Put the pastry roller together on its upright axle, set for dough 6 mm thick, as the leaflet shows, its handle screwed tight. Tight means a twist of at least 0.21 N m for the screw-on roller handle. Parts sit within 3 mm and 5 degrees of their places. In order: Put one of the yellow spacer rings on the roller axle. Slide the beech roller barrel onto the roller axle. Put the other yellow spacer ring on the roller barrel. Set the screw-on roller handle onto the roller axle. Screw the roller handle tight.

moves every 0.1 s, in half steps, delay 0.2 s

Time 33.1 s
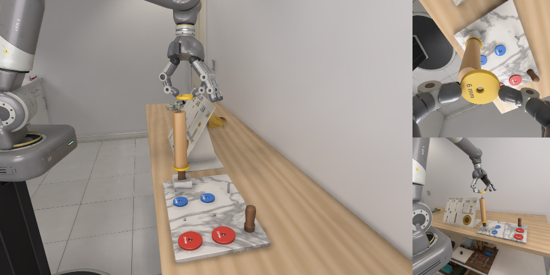C521 R484545460499599487594497467046t500463660i530600674m500532661r470601673e391459449

R492508496
hold
R500500498
hold
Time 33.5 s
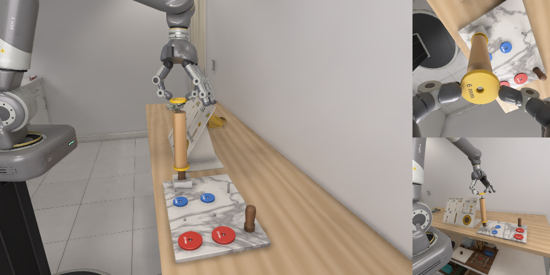C521 R480548458498599486594497467046t500463660i530600674m500532661r470601673e387458447

hold
R500504500
R502508500
R502510500
R500510500
R498510500
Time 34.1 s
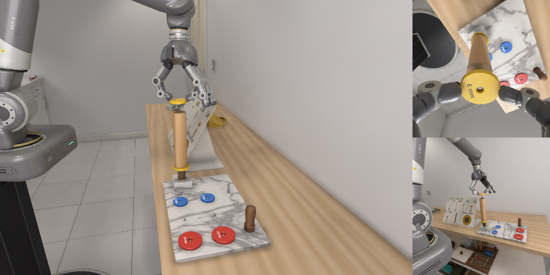C521 R480549458498599486594497467046t500463660i530600674m500532661r470601673e387458447

R498510500
R500508500
R500508500
R500512500
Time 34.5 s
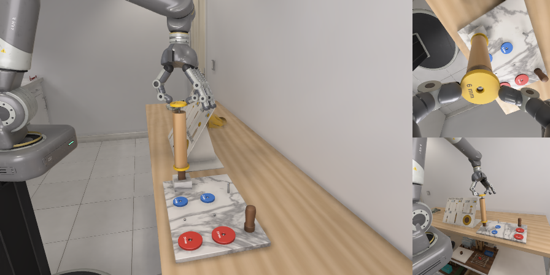C521 R480551458498599486594497467046t500463660i530600674m500532661r470601673e388458448

R500516500
R500516500
R500514498
R500510498
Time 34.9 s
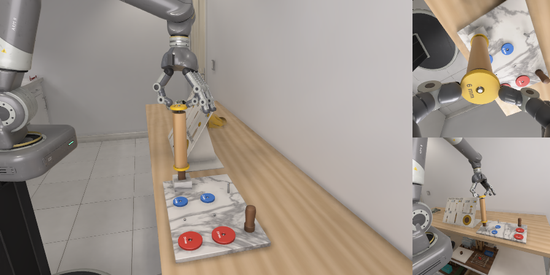C521 R480554458498599486594497467046t500463660i530600674m500532661r470601673e389458448

R500506500
hold
hold
R500502500
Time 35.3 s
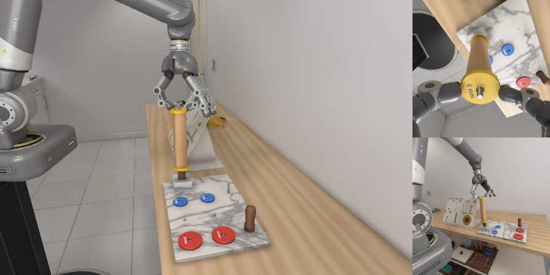C521 R480556458498599486594497467046t500463660i530600674m500532661r470601673e389459448

hold
Rm500496499
Rt500501500m500499500
Rt500499501m500501500
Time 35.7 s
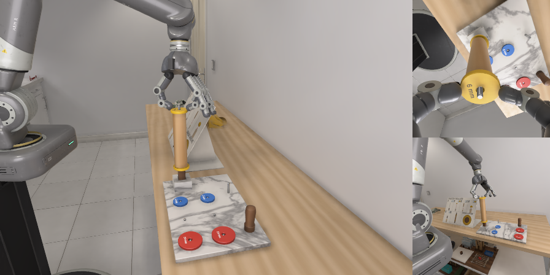C521 R480556458498599486594497467046t500463659i530600674m500532661r470601673e389459448

Rt500498504m500502500
Rt500497505m500504501
Rt500494508m500505504
Rt500493507
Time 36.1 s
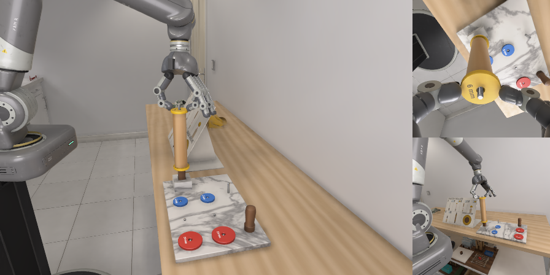C521 R480556458498599486594497467048t500462661i530600674m500533661r470601673e389459448

Rt500497504
Rt500502497i500511493m500502503r500511494
Rt500503496i500516490r500517489
R498498498i500516489m500500502r500517488
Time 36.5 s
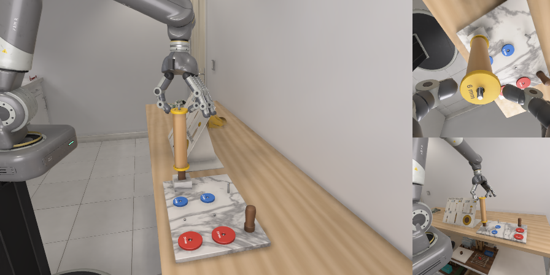C521 R480556458498599486594497467060t500455669i530600674m500538665r470601673e389459448

R496496486t500501498i500514490r500513490
R494496472500498500500i500509493r500509493
R495498456500492500500i500506495
R501506442502486500500
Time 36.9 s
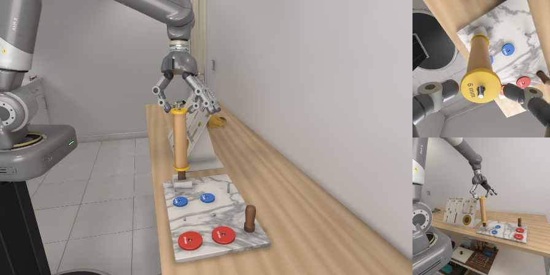C521 R480556456498599486594497467058t500458665i530621660m500539667r470620660e388458447

R519524434504480500500i500502498r500501499
R539540431504476500500i500503497
R553552437504470500500
R559554443504466500500
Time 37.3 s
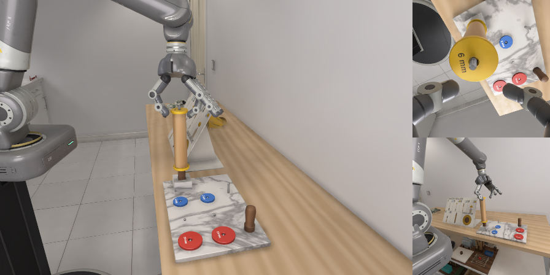C521 R481558445500599488597497477057t500459665i530622659m500539667r470624657e388458445

R561556445504464500500
R565556447504462500500i500504496
R565558451504460500500
R565556453506460500500
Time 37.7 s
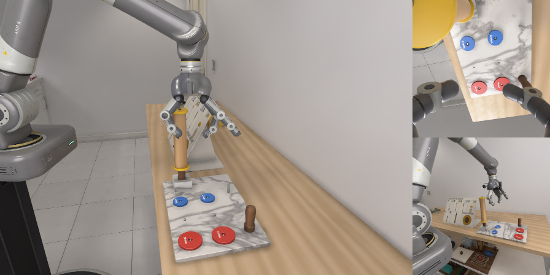C521 R493570432501600491600499502058t500458665i530622659m500539667r470624657e401463442

R565556451506460500500
R567556451506462500500
R567558451504464500500
R567556451504466500500
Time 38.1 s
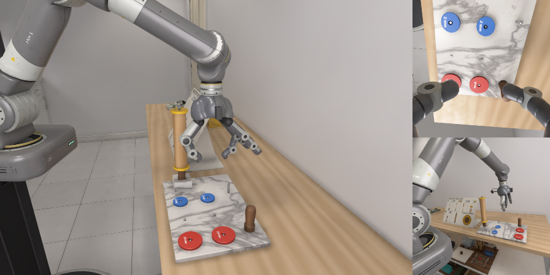C521 R507582421501600495595500532058t500458665i530622659m500539667r470624657e417473435

R565554453504470500500
R561550455502474500500
R549544463502480500500
R540534471500486498500
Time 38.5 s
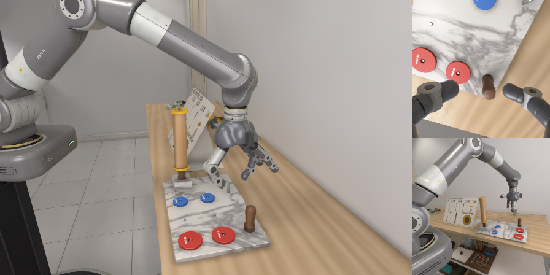C521 R521595410500600499583500555058t500458665i530622659m500539667r470624657e431488426

R528524480500492498500
R516518488
R508510494
hold
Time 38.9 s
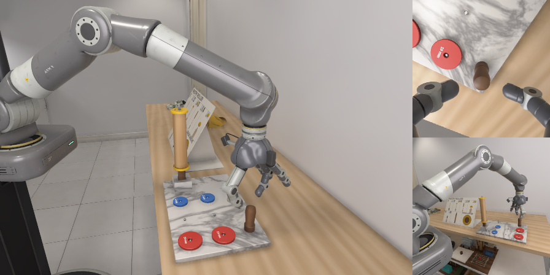C521 R530603403499600500576500565058t500458665i530622659m500539667r470624657e439500421

hold
hold
R500508500t500502497i500503498m500496494
R500520500t500505493m500495493
